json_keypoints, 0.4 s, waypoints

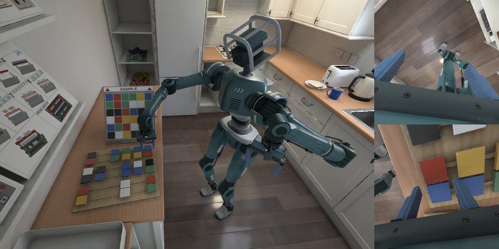R 575 -140 52, -1 0 -100, 96 -28 -1, 57. L 271 401 295, 0 0 -100, 34 -94 0, 110. Base. Camera 789 661 876, -41 -67 -62, -87 49 4
{"right": {"points": [576.3, -139.8, 172.5, 538.5, -128.7, 52.8, 612.5, -150.6, 52.2]}, "left": {"points": [271.6, 401.0, 415.4, 293.6, 340.4, 295.2, 249.0, 462.5, 295.7]}, "base": [0.0, 0.0, 0.000]}

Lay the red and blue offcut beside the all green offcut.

{"right": {"points": [577.2, -142.4, 150.9, 539.5, -131.0, 31.2, 613.3, -153.5, 30.6]}, "left": {"points": [271.3, 400.8, 415.5, 293.4, 340.1, 295.3, 248.8, 462.2, 295.8]}, "base": [0.1, 0.1, 0.000]}
